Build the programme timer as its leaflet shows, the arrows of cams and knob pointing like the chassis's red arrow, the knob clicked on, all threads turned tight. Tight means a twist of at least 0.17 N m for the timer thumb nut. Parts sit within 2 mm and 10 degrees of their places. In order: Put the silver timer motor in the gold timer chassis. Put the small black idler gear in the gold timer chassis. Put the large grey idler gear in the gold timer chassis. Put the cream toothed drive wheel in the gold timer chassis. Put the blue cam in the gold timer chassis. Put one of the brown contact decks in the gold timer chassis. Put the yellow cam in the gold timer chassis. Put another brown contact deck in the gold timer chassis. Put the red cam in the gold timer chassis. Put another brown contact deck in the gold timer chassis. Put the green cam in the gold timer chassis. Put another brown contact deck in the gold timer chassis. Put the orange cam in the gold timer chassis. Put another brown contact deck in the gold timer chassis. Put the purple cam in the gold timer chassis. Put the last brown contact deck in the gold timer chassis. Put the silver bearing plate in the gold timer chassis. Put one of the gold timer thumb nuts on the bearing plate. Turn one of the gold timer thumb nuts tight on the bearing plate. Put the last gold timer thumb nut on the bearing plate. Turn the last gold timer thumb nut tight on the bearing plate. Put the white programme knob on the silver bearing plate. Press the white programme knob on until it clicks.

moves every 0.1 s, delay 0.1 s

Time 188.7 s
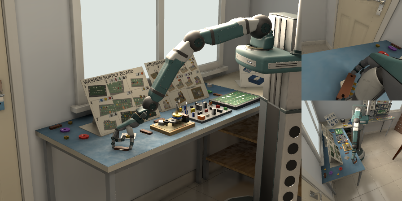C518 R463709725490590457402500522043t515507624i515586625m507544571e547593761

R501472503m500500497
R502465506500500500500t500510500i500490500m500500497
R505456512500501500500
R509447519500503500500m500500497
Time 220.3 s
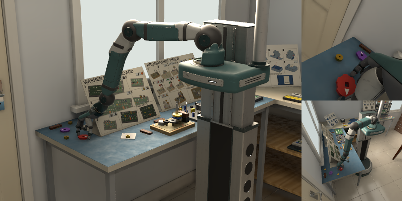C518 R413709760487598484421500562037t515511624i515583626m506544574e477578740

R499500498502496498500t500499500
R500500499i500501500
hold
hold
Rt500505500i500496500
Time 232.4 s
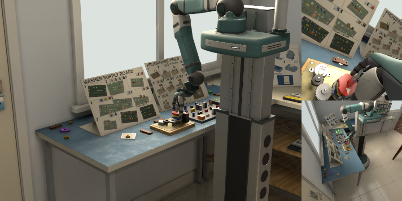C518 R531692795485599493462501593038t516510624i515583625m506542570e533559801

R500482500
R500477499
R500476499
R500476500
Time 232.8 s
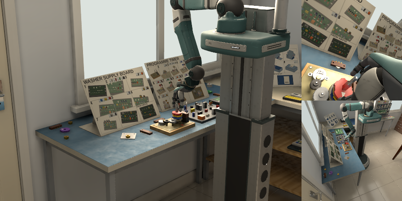C518 R531684795485599493462501593038t515510624i515583625m506544574e533552802

R499476500500499500500
R495475499500498500500
R488478497500496500500
R473495493500492500500
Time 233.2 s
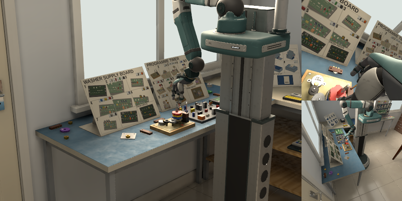C518 R529673795485599493461500592038t515510624i515583625m506544574e533541801

R459514489500488501500
R450527484500485501500
R449532480500485501500
R452532477500485501500
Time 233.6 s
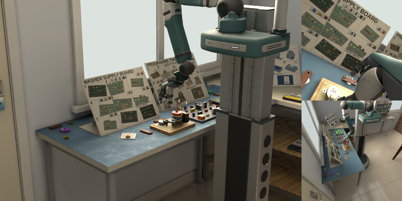C518 R512680790486599491444500583038t515510624i515583625m506544574e522542792

R457529476500487501500
R467522480500490500500
R477515485500493500500
R489507492
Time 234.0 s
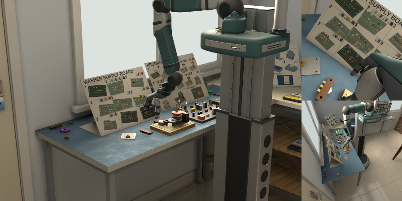C518 R496691781488599489431500572038t515510624i515583625m506544574e511553780

R496502497
hold
hold
Rt500494500i500506500
R500500500500500500500t500489500i500511500
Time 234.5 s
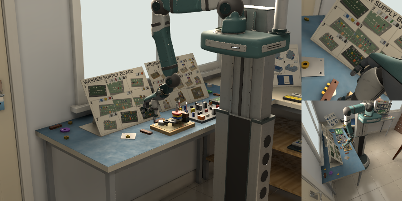C518 R494692780488599488430500571038t515510624i515583625m506544574e510554777

hold
hold
hold
hold
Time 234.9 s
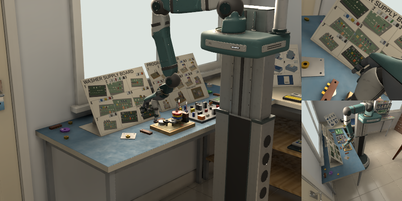C518 R494692780488599488430500571054t515499624i515594625m506544574e510554777

R500501499
R496511495500499500500
R492521491500497500500
R491528490500497500500
R492530492500497500500
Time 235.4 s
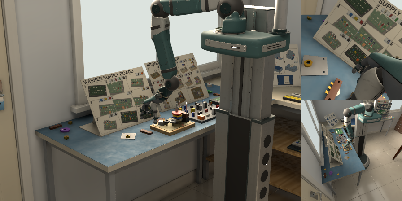C518 R493697778488598488428500570055t515499624i515594625m506544574e509559775

R495528495
R498522498
R500512499
hold
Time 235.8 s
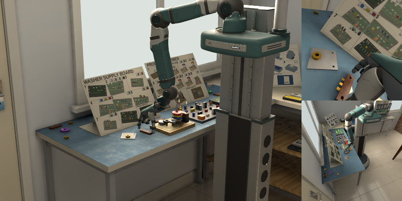C518 R490708776488598487426500568055t515499624i515594625m506544574e509570772

hold
hold
R500500500t500505500i500494500
hold
Rt500505500i500494500
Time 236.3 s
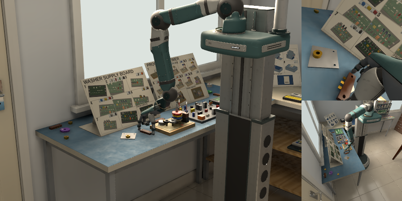C518 R490709776488598487426500568053t515500624i515593625m506544574e509571772

Rt500505500i500494500
Rt500505500i500494500
Rt500505500i500494500
Rt500503500i500497500
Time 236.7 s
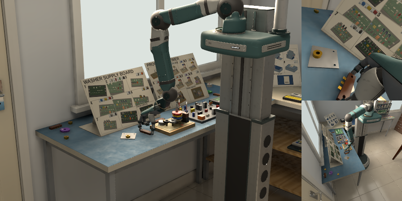C518 R490709776488598487426500568044t515506624i515585625m506544574e509571772

Rt501507500i501493500m500500498
Rt501510500i501491500m500500497
Rm500500497
R500494500t500511500i500490500m500500497
R500484500m500500497
R502476495500499500500t500510500m500500497
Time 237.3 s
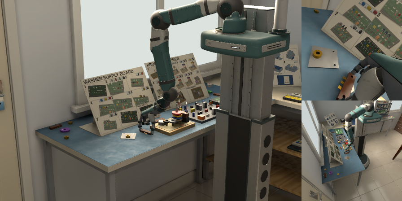C518 R490708776488598487426500568043t515507624i515585625m506544571e509570772

R505471486500497500500i501489500m500500497
R507475478500496500500
R509486474500495500500m500500497
R508496479500496500500
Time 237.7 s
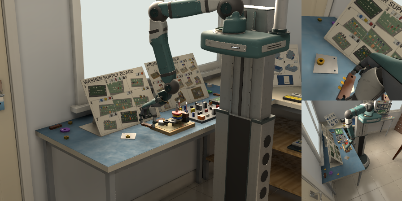C518 R492698771488598487424500565043t515507624i515585626m506544567e506560770

R504500489m500500497
hold
hold
R499509499500499500500m500501499
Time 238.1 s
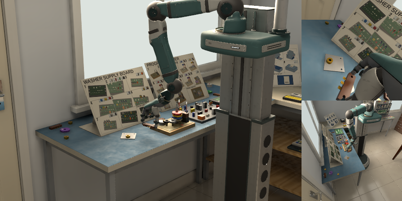C518 R494697765489598486422500562043t515507624i515585626m507544564e505560767

R499517498
R499522499
R500522500
R500519500
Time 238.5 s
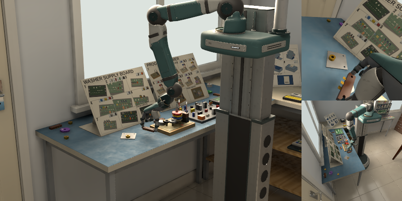C518 R494703765489598486421500562043t515507624i515585626m506545563e505566766

R500515500
R500508500
hold
hold
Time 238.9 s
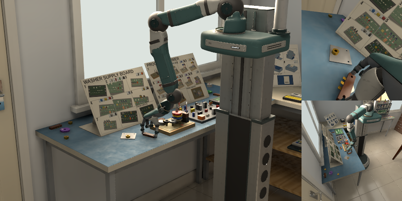C518 R494709765489598486421500562043t515507624i515585626m506545563e506572766

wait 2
Rt500505500i500495500
Rt499500500i500499500
Rt500498500i500502500
Rt500496500i500504500
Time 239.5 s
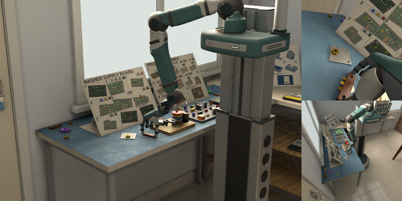C518 R494709765489598486421500562045t514505624i515586626m506545563e506572766

Rt501495500i500507500m500499503
Ri500506500m500500506
Rt501498500m500500506
Rm500500506
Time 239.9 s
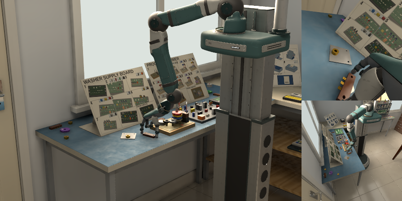C518 R494709765489598486421500562053t515501624i515592626m506544567e506572766

Rm500499505
Rm500499504
Rm500500503
hold
hold
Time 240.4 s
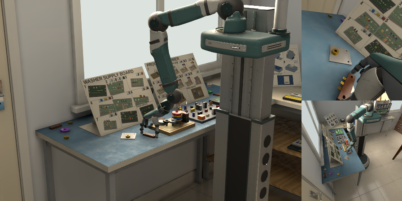C518 R494709765489598486421500562053t515501624i515593626m506543574e506572766

R501501501498504501500t500499500i500501500
R502501502496507503500
R501500501i500501500
hold
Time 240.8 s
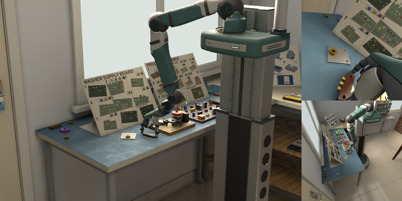C518 R494709765486598484425500566054t515500624i515594626m506544574e506573766

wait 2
Rt500505500i500496500
hold
Rt500505500i500496500
Rt500505500i500496500
Rt500505500i500496500
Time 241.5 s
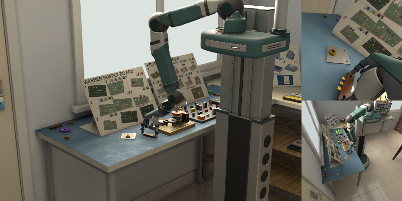C518 R494709765486598484425500566048t515504624i515590626m506544574e507573766

Rt500505500i500496500
Rt500501500i500499500
Rt500501500m500500499
R500500500501497499500m500500498
R500500499505492496500t500502500i500498500
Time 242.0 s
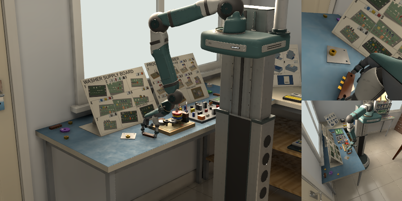C518 R494709765486598484425500566044t515507624i515588626m506544574e507573766

R499499499508486494500m500500498
R498499498511482493500
R498499498512479493500
R499500497513478493500
